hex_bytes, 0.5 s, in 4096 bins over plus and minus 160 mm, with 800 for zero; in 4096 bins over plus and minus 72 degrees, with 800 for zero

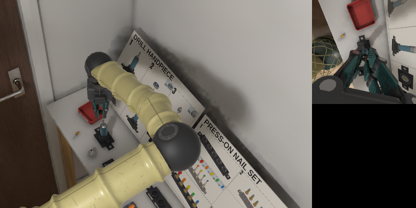R -104 1353 986, 0 100 0, 100 0 7, 12. Camera 1505, 5 80 60, 100 -7 0

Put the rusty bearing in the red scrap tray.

BC165EAFA7FE804BDAFFF
